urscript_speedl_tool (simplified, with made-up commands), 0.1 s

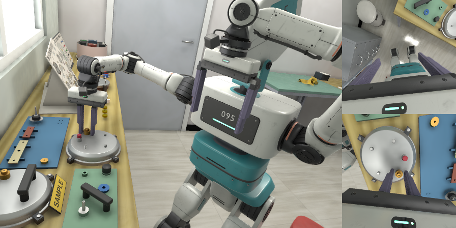R -246 505 829, 0 100 0, -100 0 4, 33. L 161 257 578, 0 100 0, -74 0 67, 128. Base. Camera 1360, 7 42 91, 99 -16 0

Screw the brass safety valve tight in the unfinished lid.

right: speedl(in_tool([0.000, 0.000, 0.000, 0.01, 0.01, -1.77]), a=5)
right: rq_move(189)
left: speedl(in_tool([0.000, 0.000, 0.000, 0.00, 0.00, 0.00]), a=5)
left: rq_move(0)
set_base([0.000, 0.000, 0.00])
